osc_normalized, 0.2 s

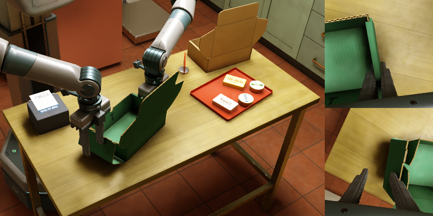R 667 -253 118, 0 1 -100, -18 98 1, 52. L 614 68 21, 1 0 -100, -18 98 0, 9. Base. Camera 1473 -834 1148, -50 56 -66, 71 70 6

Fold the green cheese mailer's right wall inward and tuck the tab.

[-0.024, 0.133, 0.065, -0.006, -0.002, -0.004, 0.03, 0.000, 0.000, 0.000, 0.000, 0.000, 0.000, 1.00, 0.000, 0.000, 0.000]
